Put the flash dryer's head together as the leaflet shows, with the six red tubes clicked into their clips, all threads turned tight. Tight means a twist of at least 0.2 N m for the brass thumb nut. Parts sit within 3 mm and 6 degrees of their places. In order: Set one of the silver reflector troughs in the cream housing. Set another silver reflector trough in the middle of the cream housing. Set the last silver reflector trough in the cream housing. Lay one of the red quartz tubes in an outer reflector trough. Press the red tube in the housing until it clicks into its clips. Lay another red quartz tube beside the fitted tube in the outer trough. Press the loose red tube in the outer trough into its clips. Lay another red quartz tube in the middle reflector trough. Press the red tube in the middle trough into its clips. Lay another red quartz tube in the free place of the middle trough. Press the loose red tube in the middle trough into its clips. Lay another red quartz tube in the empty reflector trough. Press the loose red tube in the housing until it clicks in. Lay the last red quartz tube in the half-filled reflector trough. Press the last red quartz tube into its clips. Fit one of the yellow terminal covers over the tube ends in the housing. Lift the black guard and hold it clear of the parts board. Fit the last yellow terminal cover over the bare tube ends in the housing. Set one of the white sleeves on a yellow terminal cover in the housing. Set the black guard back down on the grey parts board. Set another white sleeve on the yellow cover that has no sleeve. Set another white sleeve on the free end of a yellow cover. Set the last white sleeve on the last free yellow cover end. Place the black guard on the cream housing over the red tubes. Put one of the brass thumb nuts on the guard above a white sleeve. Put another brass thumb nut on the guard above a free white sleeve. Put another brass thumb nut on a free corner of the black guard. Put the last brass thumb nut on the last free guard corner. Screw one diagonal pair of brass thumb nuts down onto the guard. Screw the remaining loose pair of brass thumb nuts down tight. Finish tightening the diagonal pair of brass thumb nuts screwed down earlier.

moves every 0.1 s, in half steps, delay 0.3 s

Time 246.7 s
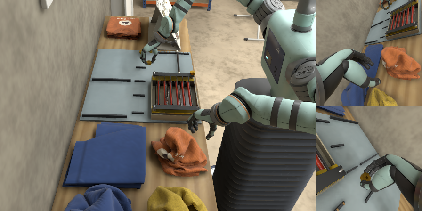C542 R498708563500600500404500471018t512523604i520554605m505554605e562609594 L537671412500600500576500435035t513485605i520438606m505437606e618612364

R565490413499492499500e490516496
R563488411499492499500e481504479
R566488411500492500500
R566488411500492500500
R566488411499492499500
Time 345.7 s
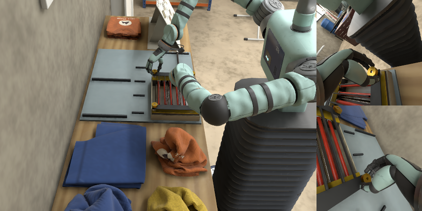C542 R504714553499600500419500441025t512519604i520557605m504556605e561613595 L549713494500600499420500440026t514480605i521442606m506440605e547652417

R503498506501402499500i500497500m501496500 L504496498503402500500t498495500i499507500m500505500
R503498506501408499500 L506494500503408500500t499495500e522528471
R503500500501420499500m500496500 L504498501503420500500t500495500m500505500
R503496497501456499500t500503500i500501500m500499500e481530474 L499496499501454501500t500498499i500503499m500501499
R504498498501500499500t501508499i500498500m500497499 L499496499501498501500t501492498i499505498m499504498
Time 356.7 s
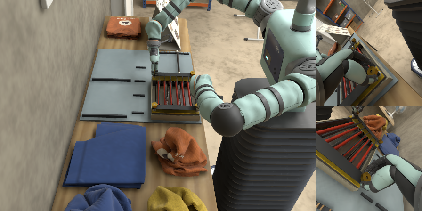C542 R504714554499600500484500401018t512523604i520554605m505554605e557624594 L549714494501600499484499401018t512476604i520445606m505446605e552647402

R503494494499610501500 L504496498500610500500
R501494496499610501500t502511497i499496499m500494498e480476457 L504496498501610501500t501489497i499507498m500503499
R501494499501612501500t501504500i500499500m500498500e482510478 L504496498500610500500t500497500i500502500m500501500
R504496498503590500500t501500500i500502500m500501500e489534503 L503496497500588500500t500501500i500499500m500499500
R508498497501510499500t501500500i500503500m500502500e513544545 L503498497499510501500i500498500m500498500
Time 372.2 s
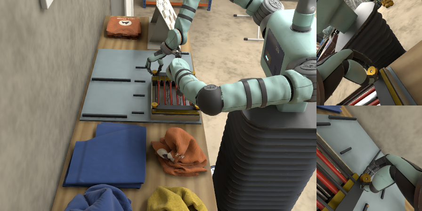C542 R503714553499600500400499499020t511520605i520552605m505553605e559613591 L549714494501600501400501499020t514476604i520444605m505444605e546651428

R506496497501390501500i500502500 L503498494500390500500e518502410
R503496497500388500500t500500499 L503500494501390499500
R501494499500390500500t500501500i500502500m500502500e469502457 L501500496500390500500
R503496500501394499500i500502500e475532477 L500498497500394500500i500501500
R506498503501398499500t501501500i500499500m500498500e477558492 L501498499500398500500t499498500i500502500m501500501
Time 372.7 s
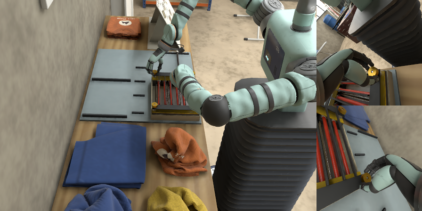C542 R504714553499600501423500436025t512518605i520556605m505556605e561615596 L549714494500600500423500436025t513479604i520441605m505442604e548651416

R504498504501402499500i500496500m500495500e477568490 L506498500501404499500t499495500i500505500m501499501e514502467
R502498504501406499500e472566474 L507496501501408499500i500501500e523554469
R501496501501430499500i500496500m500495500 L501494501501428501500t500499500i500501500m500501500
R503498500501470499500t500503500i500499500m500499499 L500496500503466503500t501493498i499502499m500504499
R504498501501514499500t501508499i499497499m500497498 L503498500501512501500t502487496i499506498m500507498
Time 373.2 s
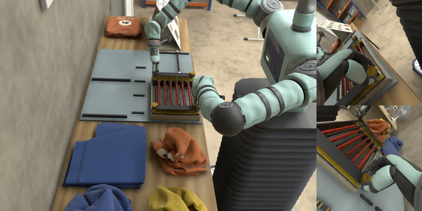C542 R504714554499600500510500400024t513519604i520555605m505555606e555623591 L549714494501600499508499400022t512477605i520444605m505442605e552646402

R504498501500558500500t501513497i499495498m500495497 L504498501497558500500t501492498i499504499m500504499
R504498501499586501500t502515496i499493498m500493497 L501498501497586500500t501492498i499505499e477446528
R503496500499596501500 L499496501500592500500t501492497m500505498
R503496497499598501500t503514496i499492498m500491497 L500496500503594500500t500489497i500506499
R504496496499604501500 L503496500503602500500t499487496m500505498
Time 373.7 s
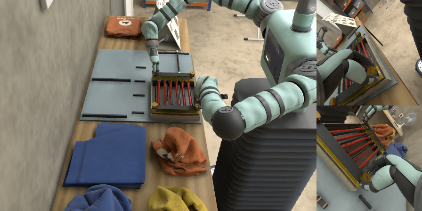C542 R504714554499600501504501400018t512522604i520554605m505553605e555626590 L549714493500600499503499400019t513475604i520444605m505443605e553648401

R503496494497610500500 L503496500501608499500i499507498m500505498
R501496496497612500500t505515496i499494498m499492497 L503496500501610499500t498487496i499506498
R503494497499612501500t505513497i499496499m499494498e482472458 L504496501500612500500t497489497i499505499m500504499
R501494499500612500500t503505499i500499500m500498499e484502477 L503496500500612500500t498496499i500502500m500501500
R504496498501602499500t502500500i500501500m501501500e486534498 L503496500500602500500t497500500i501500500m500499500
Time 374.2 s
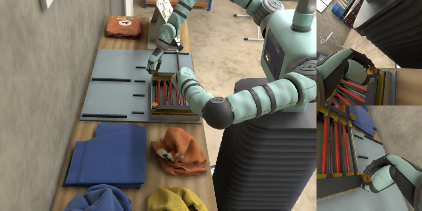C542 R503714553499600500421500439018t509522604i520552605m506552605e561615595 L549714494500600500421500439018t516475604i520444605m505445604e549650412

R508498497501528499500t504499500i500503500m501502500e508546535 L503496497499528501500t498501500i500499500m500498500
R508496494501444499500t505499500i500503500m500502500e529534554 L503496497499444501500t498501500i500498500m500497500e504502457
R506496497501402499500t502498500i500503500m500502500 L504498496497402500500t499501500i500498500
R504494498499392501500t500497500 L503496497500392500500
R504496498499390501500t500498500i500502500 L503500497500388500500m500501500e521496413
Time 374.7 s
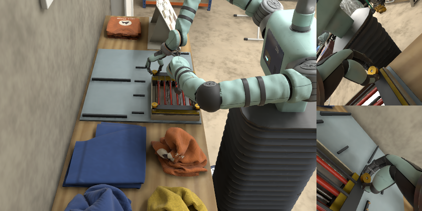C542 R503714553500600500400500494022t509520604i520554605m506555605e559617594 L549714494500600500400500495021t516477604i520443605m505443605e545650431

R501494499500392500500t500501500e467492450 L501498496500390500500m500501500
R503494500500396500500t501501500i500502500m500502499e476524475 L501498496500396500500t500499499
R507498504501402499500t503501501m499500500e481548494 L501498499500400500500t498499500i500501500m500499501
R504498504501406499500i500497500m499495500e478562491 L504496501500406500500t498496500i500506500e510484471
R502498504503410497500t502500500m500496500e475566482 L507496501501412499500e526552464
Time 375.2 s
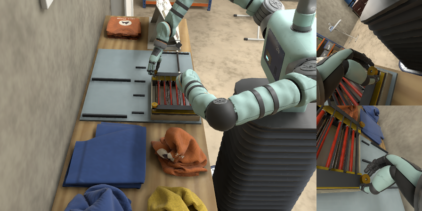C542 R503714553499600500452500412027t510517604i520557605m506556605e558614592 L549714493500600499451499413024t515478605i520441605m505442605e549648409

R501496501501422499500m500495500 L503496500503420500500t499501500i500506500e530584471
R506498500501456499500t500503499i500501500m500499499 L499496499503450503500
R506498500501496499500t500507499i499499500m500497499 L500498500501492501500t501493498i499504499m500504499
R503498500500544500500t501513498i499497499m500495498 L503500500499544501500t502487497i498506498m500506498
R503498500499582501500i499496499 L501500499499582501500t502482495i498509497m500508497e479446519
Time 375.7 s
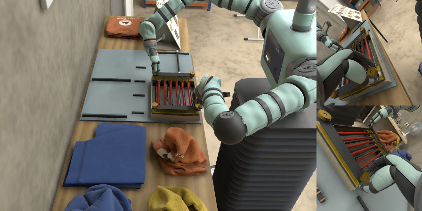C542 R504714553499600500531501405023t513518604i520555605m505554605e552628587 L549714494501600500531500405022t512478605i521445606m505441606e555654399

R503496500499596501500t501511498i499496499m500493498 L497498500500596500500t501484495
R501496499499600501500t503512497i499495499m499491497 L497496500500600500500i498509497
R500496497499604501500t504513497m499490496 L499496499501604499500t496485495
R501496496497608500500 L500496500503608497500
R503496494497610500500t507515496i499493498m500491496 L500496500503612500500t491487496i499512497
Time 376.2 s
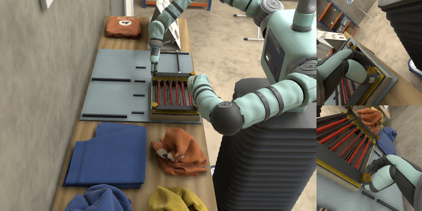C542 R504714554499600501473501404019t510523604i520554605m506555606e558622595 L549714493500600499473499404016t517474604i520446606m505445604e552647403

R503494494500610500500t509514496i499494498m500492497e485472464 L500496500503614500500t494490497i499510497m500505499
R504496496500610500500t507506499i500498499m500497499e483496474 L499494504501612499500t494497499i500503499m500502499
R505498494500608500500t504499501i500501501m500502501e483526489 L499494504500610500500t498504501i500497500m499500500
R508496491501576499500t505496502i500503501m500504501e486530495 L499494504501580501500t497506502i500496501m500499500
R508496494501534499500t505497501i500503500m500503500 L502494504501536499500t497505501i500496500m500498500
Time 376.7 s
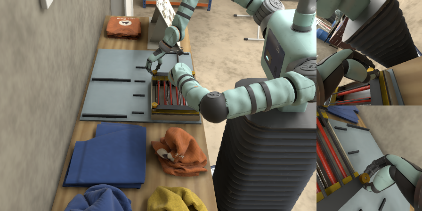C542 R503714554499600500404499473014t503525603i519552604m506550604e559612592 L549714493501600500404501472009t524468602i520448605m505445605e547652420

Rt503497500i500503500m499502500 Lt497504500i500497500m500498500
Ri500503500m499501500 L503496500500502500500t497504500i500497500m500497500
Rt501498500m500501500 Lt497503500m500499500
Rt500501500i500500499m500500499 Li499500500m500502500
Rt500499500i500501500m500501499 L503498500t499502500i499499500m500501500
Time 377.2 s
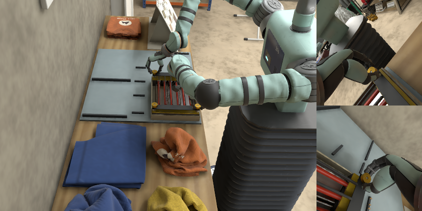C542 R503714553500600501402499518024t507520604i520556605m505556605e557616591 L549714494501600500402501517021t522475603i520442606m504442605e545650434

R501498496500498500500m500501499e502512507 L501498501501498501500t500501500i500499500
R501498496500472500500m500501500e514520529 L501498501500472500500
R503498500500434500500 L503498500500434500500t497502501i500498500m501499500
R504498501500414500500t503500500i500501500m500502500e528508540 L501498499500414500500t495503501i500499500m501498500
R503496500500408500500t504500500m500502500 L500496497500408500500t495502501
